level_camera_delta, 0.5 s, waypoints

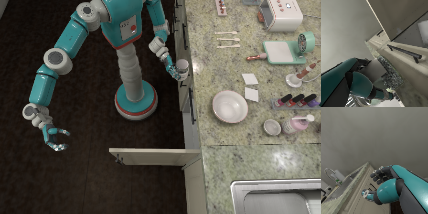R -296 612 146, 99 -4 -14, -14 5 -99, 27, tips 10 13 82, 14 49 82, 3 49 83, -8 50 80, -18 51 72. L 111 734 503, 92 32 -23, 24 0 97, 61, tips 10 3 82, 14 -68 82, 3 -68 83, -8 -68 80, -18 -70 66. Camera 1647, 3 92 40, 100 -3 0

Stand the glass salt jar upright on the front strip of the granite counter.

R500492500499500500501t500500500m500500500r500500500l501500500 L500494500500500500485t501457492i499524501m500512500r500506501
